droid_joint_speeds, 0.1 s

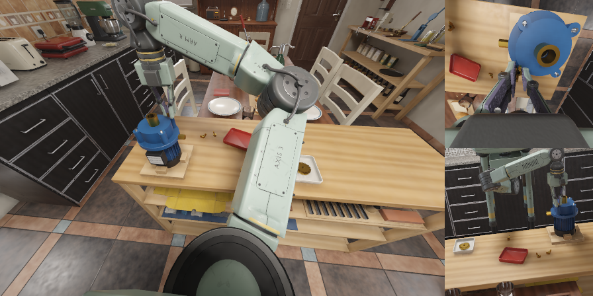R joints 23 113 -68 92 -64 110 72, 642 220 219, -1 0 -100, -10 100 0, 11. Torso joints 600. Base. Head 5 47. Camera 236 7 490, 68 6 -73, 9 -100 0

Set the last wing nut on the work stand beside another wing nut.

[0.00, 0.00, 0.00, 0.00, 0.00, 0.00, 0.00, 1.00, 0.000, 0.000, 0.000, 0.00, 0.00, 0.00]
